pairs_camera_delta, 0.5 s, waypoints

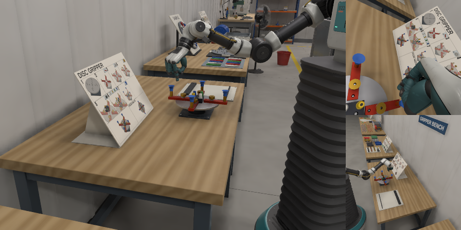R 18 -162 1352, 0 93 35, -74 24 -63, 0, tips 21 44 80, 18 46 124, 6 43 74, -10 40 66, -23 38 60. Base. Camera 1327, 1 -93 -36

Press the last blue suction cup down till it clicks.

position x=-25 y=+10 z=+52 rotation rx=+0.4 ry=+13.1 rz=+5.3 thumb thumb_x=+0 thumb_y=+0 thumb_z=+0 index index_x=-1 index_y=+2 index_z=+1 middle middle_x=+0 middle_y=+0 middle_z=+0 ring ring_x=+0 ring_y=+0 ring_z=+0 little little_x=+0 little_y=+0 little_z=+1 | base forward=+0 left=+0 turn_left=+0.0
